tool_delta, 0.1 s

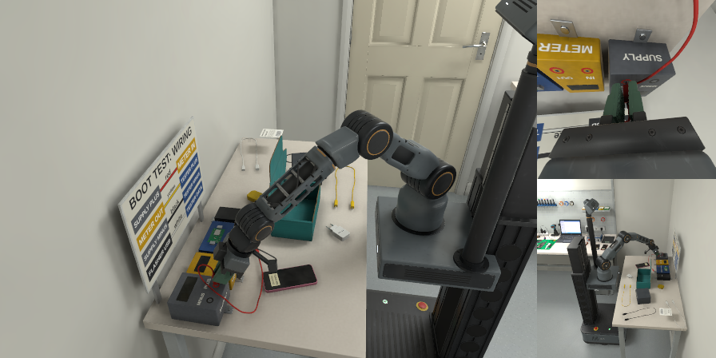R -151 768 696, -51 86 -8, 13 -1 -99, 11. Base. Camera 1682, -2 56 83, 100 4 0

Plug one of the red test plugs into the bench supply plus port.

R506499510500500500489 B500500500
